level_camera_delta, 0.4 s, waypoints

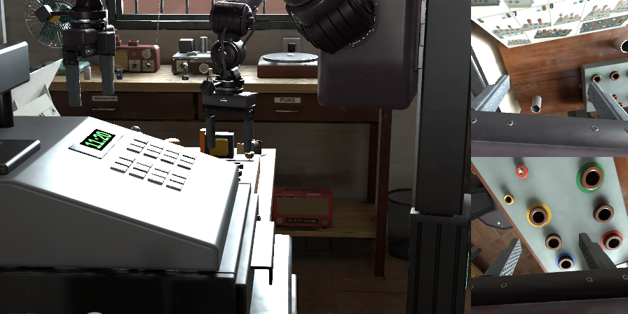R -15 421 1696, 1 100 0, -89 1 45, 81. L -264 248 1392, 0 100 0, 33 0 94, 110. Base. Camera 561, 0 26 97, 100 0 0

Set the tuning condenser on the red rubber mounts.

R513491605500551500500 L500500500 B500500500
